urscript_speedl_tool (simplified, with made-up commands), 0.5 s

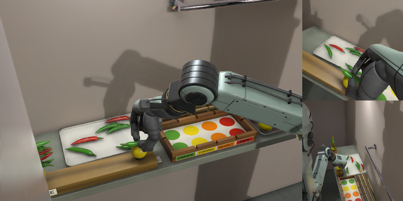R -25 530 566, -22 96 -17, -40 7 92, 1, tips 23 42 129, 24 69 131, 8 54 76, -13 52 67. Camera 1296, 1 57 82, 100 -1 0

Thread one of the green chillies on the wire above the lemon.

speedl(in_tool([0.005, -0.002, -0.034, 0.00, 0.00, 0.00]), a=5)
rq_move(234)
set_thumb([0.000, -0.012, 0.000])
set_index([-0.002, 0.013, 0.000])
set_middle([0.000, -0.002, 0.007])
set_ring([0.000, -0.003, 0.005])
